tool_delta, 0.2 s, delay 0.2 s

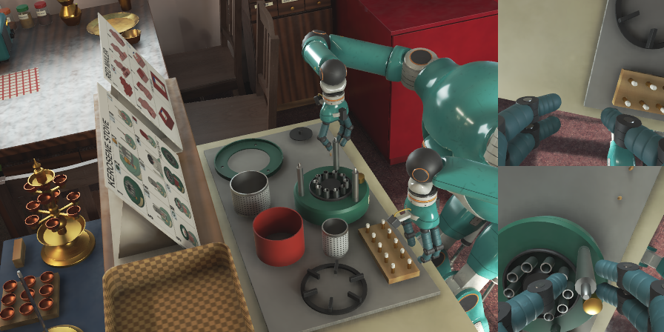R 138 1075 1515, -1 100 0, 81 1 58, 25, tips 0 -21 146, 12 20 147, -12 21 146. L 273 1032 1019, 1 100 0, -39 0 92, 35, tips 0 27 145, 12 -26 146, -12 -26 147. Base. Camera 1245, -6 60 80, 99 11 0

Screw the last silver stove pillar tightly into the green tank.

R500500500500500500485t500508500i500492500m500492500 L500500500500500500499t500500500i500500500m500500500 B500500500
